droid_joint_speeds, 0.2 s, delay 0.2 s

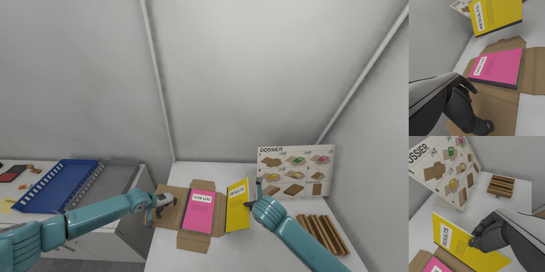R joints 4 26 -37 118 2 -92 152, 379 -175 1039, 52 45 -73, -4 -84 -55, 0, tips 16 41 124, 21 54 125, 6 54 125. L joints 35 38 -76 79 47 -29 5, 412 181 915, -5 5 -100, -73 68 7, 47, tips 16 -4 123, 15 -89 124, 6 -43 74. Torso joints 569. Base. Camera 100 1 1637, 77 1 -64, 1 -100 0

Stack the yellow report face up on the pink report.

[0.14, -0.55, -0.05, -0.54, 0.02, 0.32, 0.05, 1.00, 0.000, 0.000, 0.000, 0.000, 0.000, 0.000, 0.000, 0.000, 0.000, 0.00, 0.00, 0.00, 0.00, 0.00, 0.00, 0.00, 0.50, 0.000, 0.000, 0.000, 0.000, 0.000, 0.000, 0.000, 0.000, 0.000, -0.001, 0.000, 0.000, 0.00]
